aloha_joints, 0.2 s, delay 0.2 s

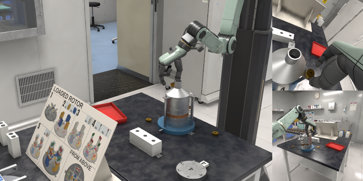R joints -2 10 108 -24 -89 36, 610 -48 191, 0 0 -100, 77 -64 0, 23, tips 19 24 150, 21 81 150, 8 52 90, -13 49 80. Torso joints 773. Base. Camera 1819 793 749, -70 -60 -38, -65 76 0
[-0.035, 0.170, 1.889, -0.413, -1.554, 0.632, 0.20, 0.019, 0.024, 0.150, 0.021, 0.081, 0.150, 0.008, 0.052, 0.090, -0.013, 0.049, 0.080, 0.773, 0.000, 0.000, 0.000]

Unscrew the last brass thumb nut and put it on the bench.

[-0.086, 0.145, 1.920, -0.441, -1.575, 0.670, 0.14, 0.019, 0.032, 0.148, 0.020, 0.080, 0.150, 0.008, 0.052, 0.089, -0.013, 0.049, 0.080, 0.773, 0.000, 0.000, -0.001]
